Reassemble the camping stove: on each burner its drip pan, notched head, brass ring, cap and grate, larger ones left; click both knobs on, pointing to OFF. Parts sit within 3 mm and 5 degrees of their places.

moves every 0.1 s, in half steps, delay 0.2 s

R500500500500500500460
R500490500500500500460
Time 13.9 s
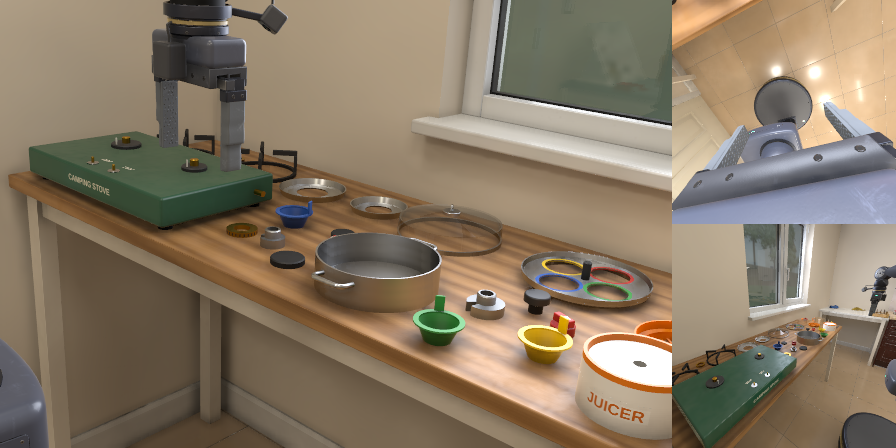C519 R467553457500600500568500426110e389479427

R502476501500502500460
R514472519504510502460
R532478544507520505460
R547488563508528508460
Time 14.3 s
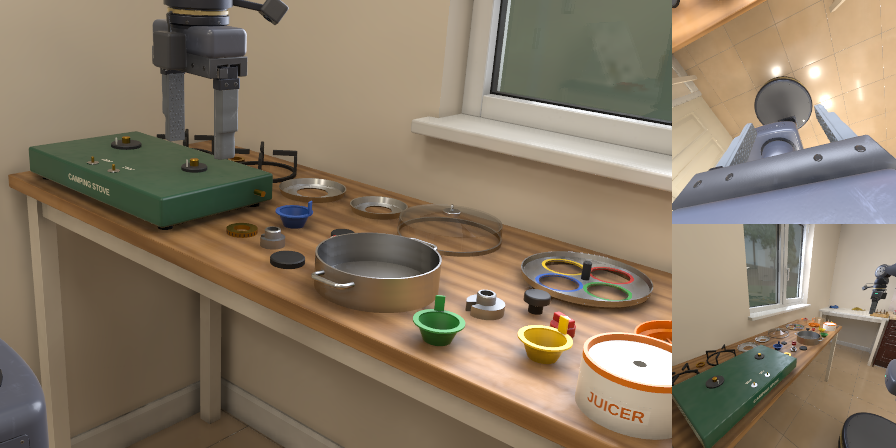C519 R468549459500600501565501424077e390479427

R552496572508532508460
R552500572511534505460
R553502575513534505463
R550502571511532505500
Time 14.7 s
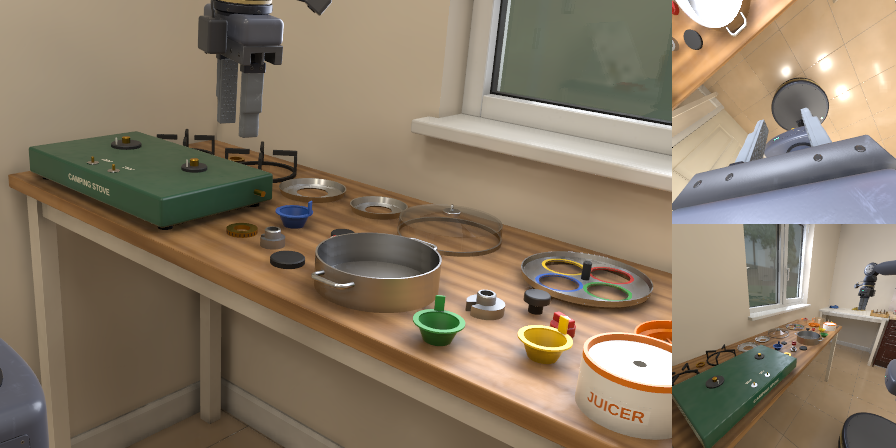C519 R479547474496600508546509411041e405479434

R545502562510530502500
R535500550509524499500
R524500532506514500500
R511498515504508500500
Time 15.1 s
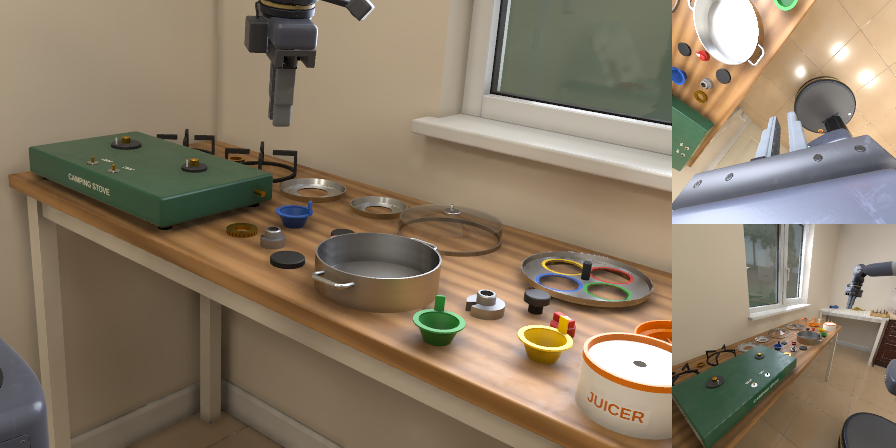C519 R489548488496599516525516405013e416481440

R505500504
hold
hold
hold
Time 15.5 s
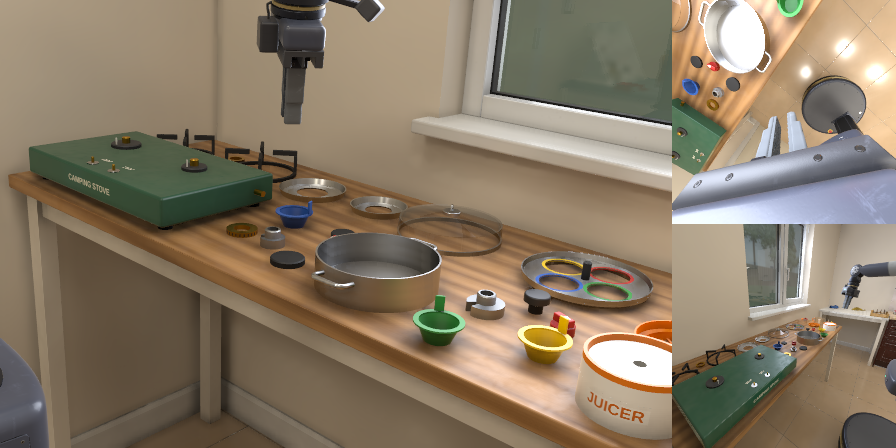C519 R491548490496598518521518404013e418481441

R498498499
hold
R499496497
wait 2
R498500499
B502502500
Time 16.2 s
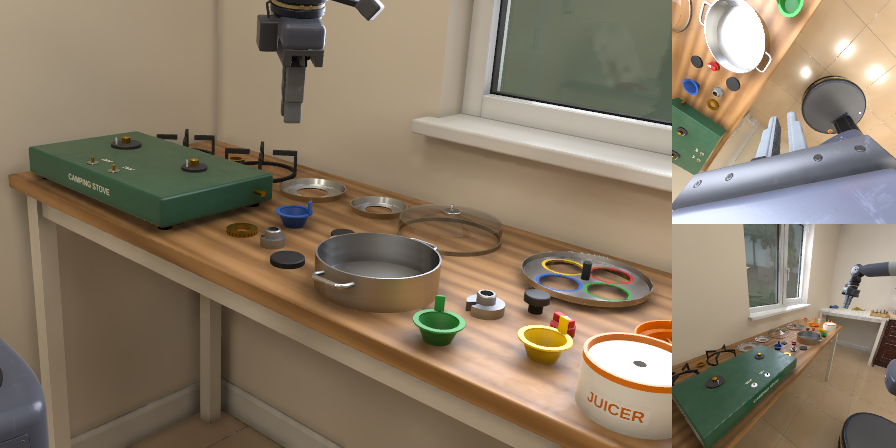C519 R491547490496598518521518404013e418481441

B508507500
B515513500
B523520500
B530526499
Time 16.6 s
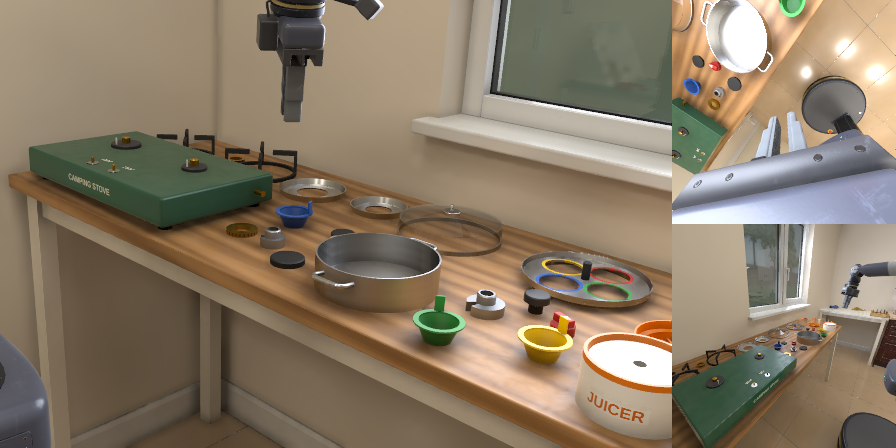C519 R491547494497598518521518404013e418481445

B536532499
B540535499
B545540499
B548542499
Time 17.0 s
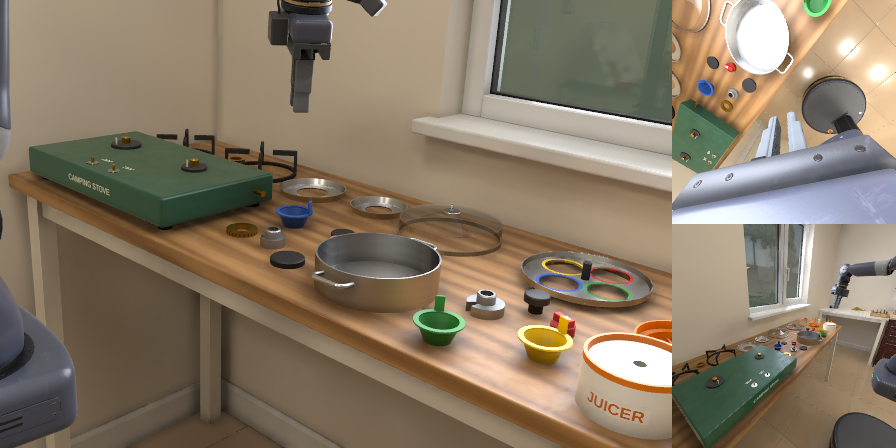C519 R493547514497598518521518404013e420481465

B550543499
B550543499
B549544499
B547542500
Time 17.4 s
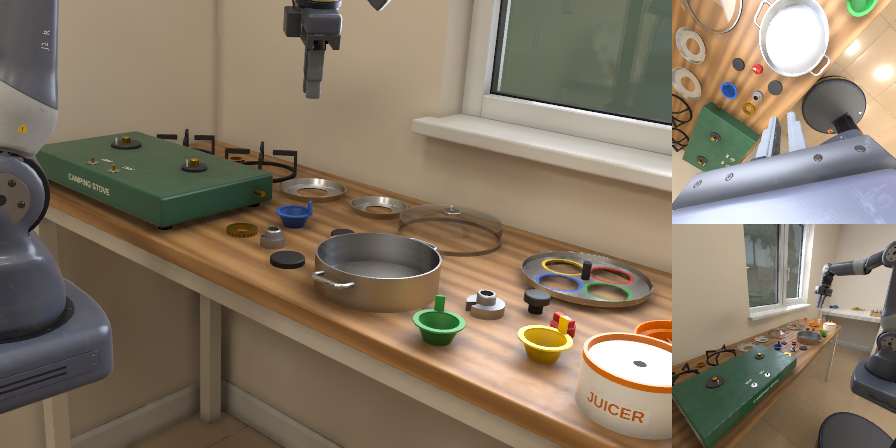C519 R496547539497598518521518404013e422481486

B545540500
B541536499
B536531499
B531527499
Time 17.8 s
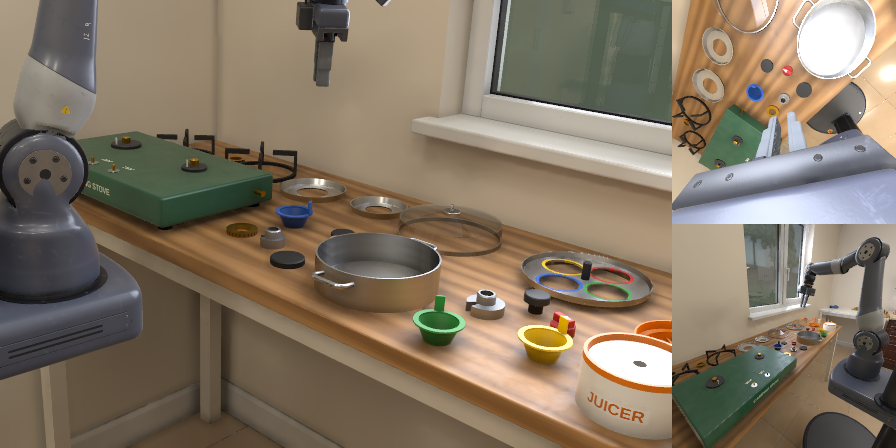C519 R499548567497598518521518404013e425481515

B524521500
B517515500
B509507500
hold
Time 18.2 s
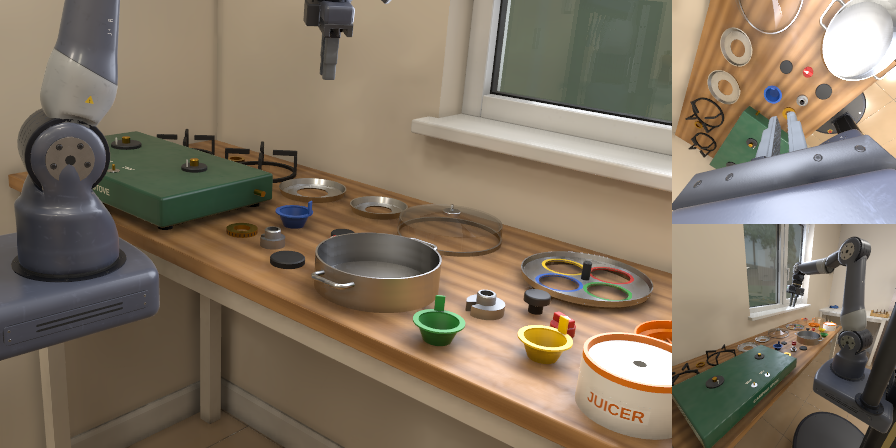C519 R501548584497598518521518404013e428481535

hold
hold
hold
R506514507502504501500
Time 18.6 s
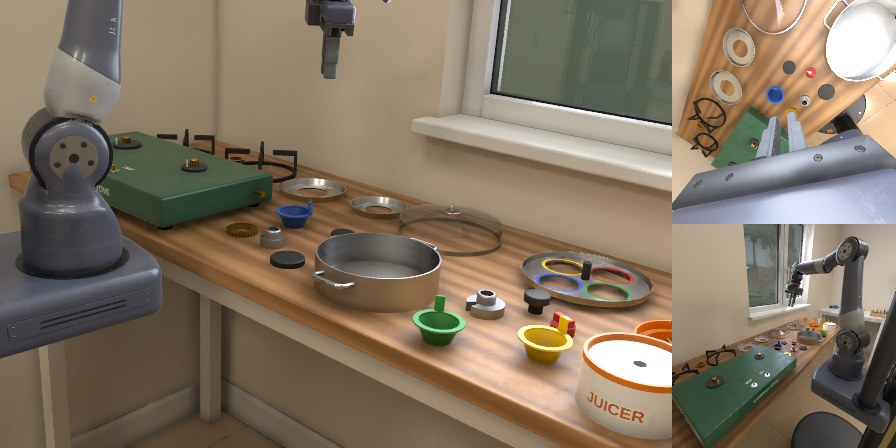C519 R501547584497598518521518404013e428481535

R511530515502508501500
R520554530504512500500
R530574543506518500500
R534588549508522501500
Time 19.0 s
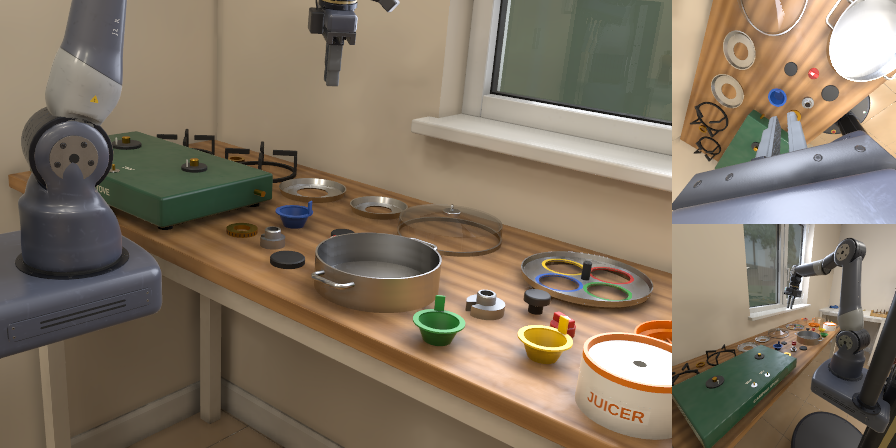C519 R503552587497598519517519403013e430482537

R534588549509522499500
R534588549509522499500
R534588549509522499500
R534588549509520499500
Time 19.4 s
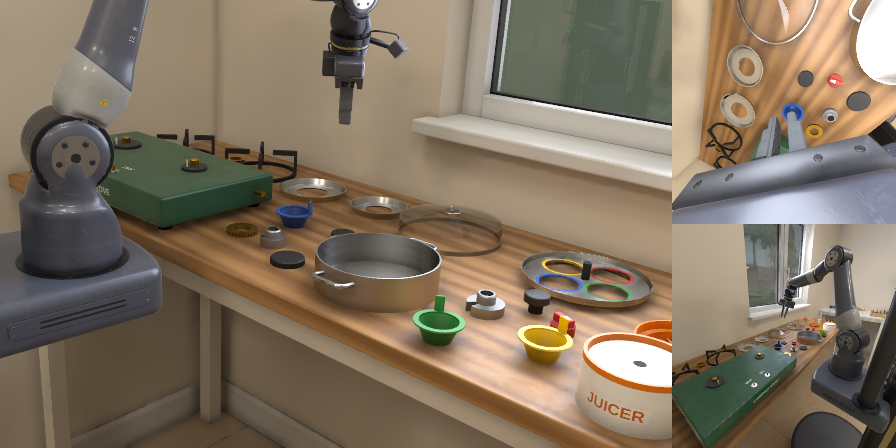C519 R512574599500597526499526403013e442487545

R534586549509520499500
R535588550508522497500
R534586549508522497500
R529580545508520497500
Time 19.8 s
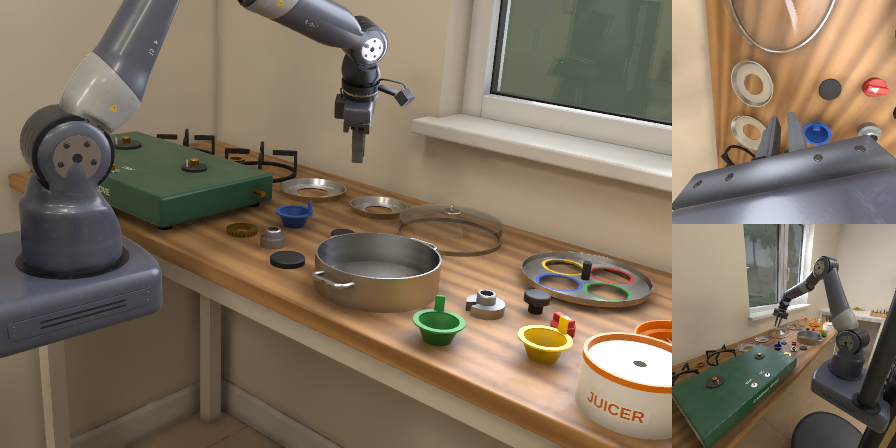C519 R519594610505595531484531406013e453496554

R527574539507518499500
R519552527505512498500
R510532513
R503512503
